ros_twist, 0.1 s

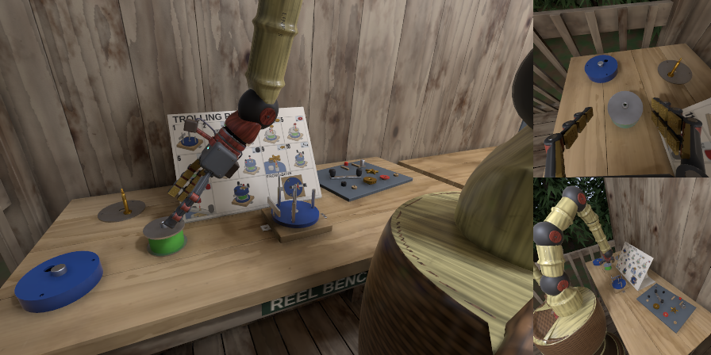R 516 308 98, 26 64 -73, 93 -38 0, 112. Camera 9 408 361, 77 -52 -38, -56 -83 -1

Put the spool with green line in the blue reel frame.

twist: {linear: {x: 0.046, y: 0.038, z: -0.066}, angular: {x: 0.00, y: 0.04, z: 0.00}}
gripper: {position: 0.112}
